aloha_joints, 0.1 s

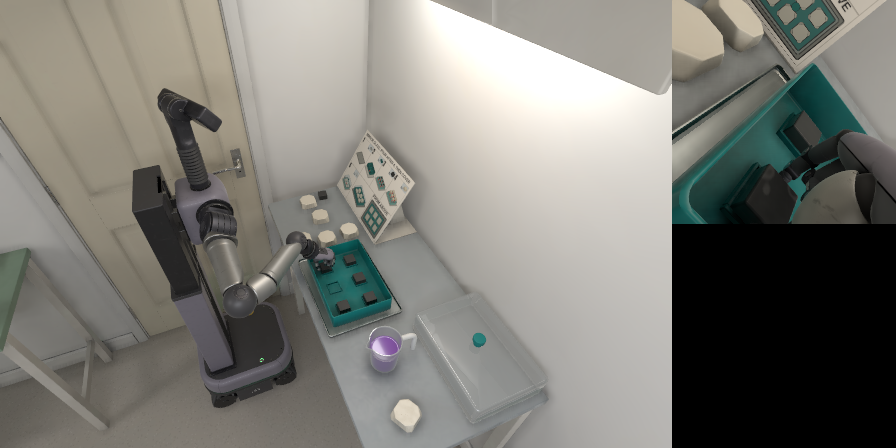R joints 147 96 19 139 45 62 -122, 395 -236 29, 0 -1 -100, 100 -3 0, 23, tips 13 14 105, 13 63 106, 5 37 53, -8 36 47. Torso joints 750. Base. Camera 132 -1125 1099, 24 69 -68, 93 -36 -3
[2.562, 1.677, 0.328, 2.433, 0.778, 1.088, -2.129, 0.29, 0.013, 0.014, 0.105, 0.013, 0.063, 0.106, 0.005, 0.037, 0.053, -0.008, 0.036, 0.047, 0.750, 0.000, 0.000, 0.000]

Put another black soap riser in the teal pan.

[2.611, 1.623, 0.381, 2.457, 0.876, 1.143, -2.103, 0.35, 0.013, 0.010, 0.105, 0.013, 0.067, 0.106, 0.005, 0.037, 0.053, -0.008, 0.036, 0.047, 0.750, 0.000, 0.000, 0.000]
